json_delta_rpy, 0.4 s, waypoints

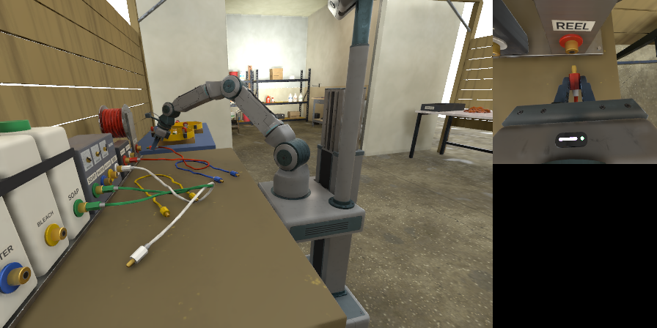R 654 -429 78, 53 -15 -83, 0 -98 18, 21. Base. Camera 410 800 350, -19 -93 -32, -98 21 -3

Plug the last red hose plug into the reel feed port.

{"arm": {"position": {"x": 25.6, "y": 1.5, "z": 2.6}, "rotation": {"roll": 0.0, "pitch": -0.1, "yaw": 0.1}, "grip": 0.00}, "base": {"forward": -0.1, "left": 0.0, "turn_left": 0.0}}
